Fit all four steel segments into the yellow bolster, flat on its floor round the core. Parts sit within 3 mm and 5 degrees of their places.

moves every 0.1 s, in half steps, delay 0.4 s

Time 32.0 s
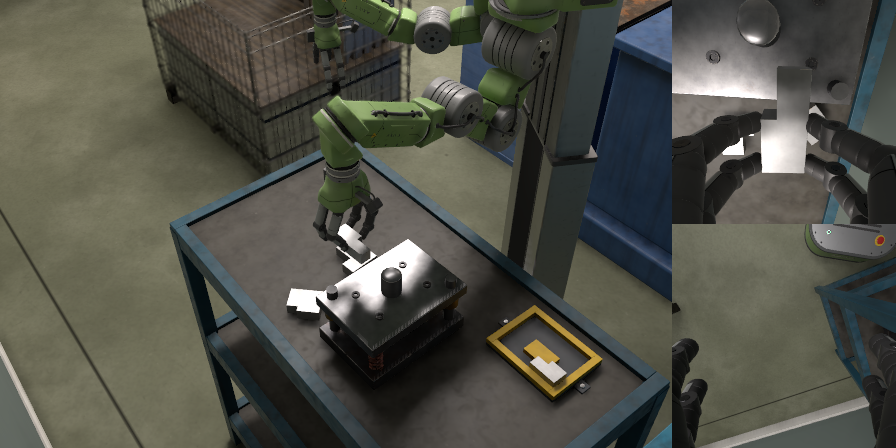C543 R478772700500600501526500404126t518426647i518574647m482574647r482426647e550737688 L492738499500600500424500435028t518522646i518478646m482478646r482522646e543703550

L584496432498502501500
L586496433498504501500
L588498436
L590506444
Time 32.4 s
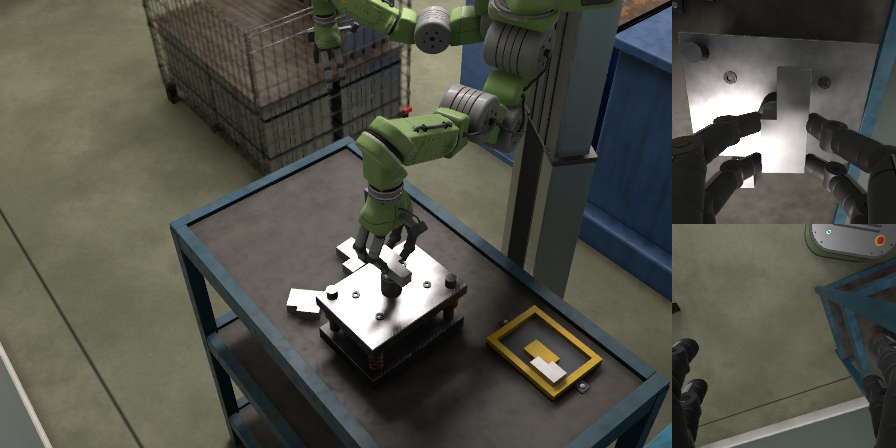C543 R479772700500600501526501404126t518426647i518574647m482574647r482426647e550737688 L510738484500600500423500436028t518522646i518478646m482478646r482522646e551703544

L590522460497502499500
L591538478
L587554501499502498500
L580564518
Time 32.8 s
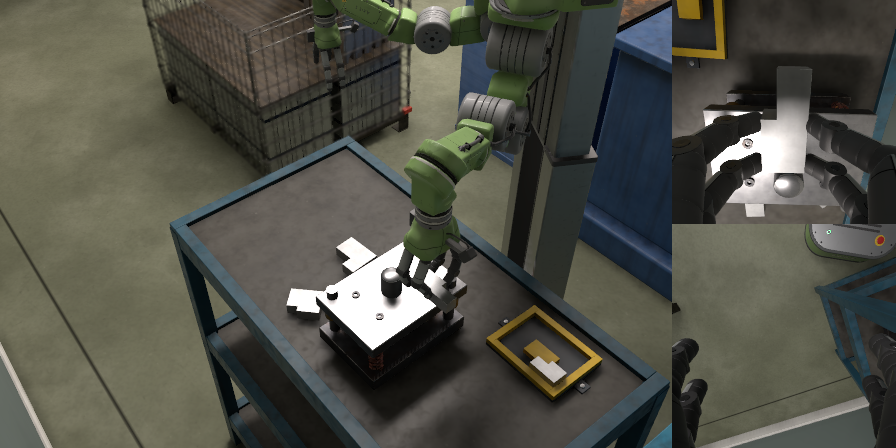C543 R479772700500600501526501404126t518426647i518574647m482574647r482426647e550737688 L529739469500600500422500438028t518522646i518478646m482478646r482522646e558702536

L574572528499502498500
L570572533500502500500
L566572533500502500500
L561568528500502500500
